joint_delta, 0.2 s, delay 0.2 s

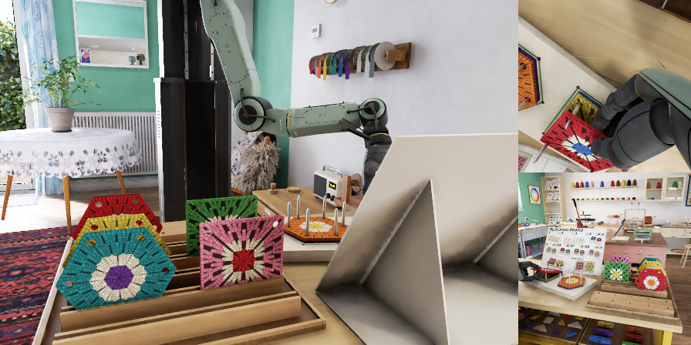R joints -40 13 86 -33 -83 -116, 600 201 76, 87 -41 -28, -26 11 -96, 4, tips 19 44 149, 32 66 150, 9 67 150, -13 52 68. Torso joints 701. Camera 1164 -453 304, -85 48 -20, 49 87 2

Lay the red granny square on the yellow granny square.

R554537495634430428507t500496500i500504500m500504500r500500500
